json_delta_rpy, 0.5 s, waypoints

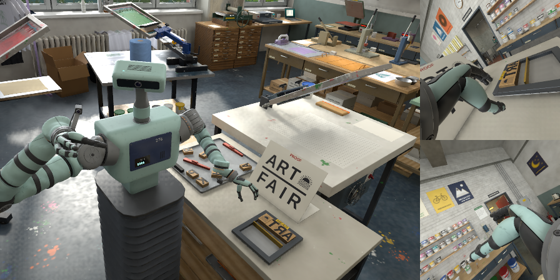R 394 -347 678, 87 48 3, 44 -82 35, 81, tips 13 -10 103, 18 89 104, 3 90 105. L 263 419 86, 50 2 -87, -70 -57 -42, 55, tips 12 -6 104, 18 -73 105, 4 -73 105. Base. Camera 1043 -560 1083, -65 58 -49, 63 77 9

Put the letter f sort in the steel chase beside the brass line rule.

{"right": {"position": {"x": -0.4, "y": -0.2, "z": 0.1}, "rotation": {"roll": 0.0, "pitch": 0.1, "yaw": 0.0}}, "left": {"position": {"x": -67.4, "y": 14.9, "z": 2.2}, "rotation": {"roll": 1.2, "pitch": -1.6, "yaw": -18.1}, "index": {"index_x": 0.0, "index_y": -0.2, "index_z": 0.0}, "middle": {"middle_x": 0.0, "middle_y": -0.2, "middle_z": 0.0}}, "base": {"forward": 0.1, "left": 0.1, "turn_left": 0.0}}
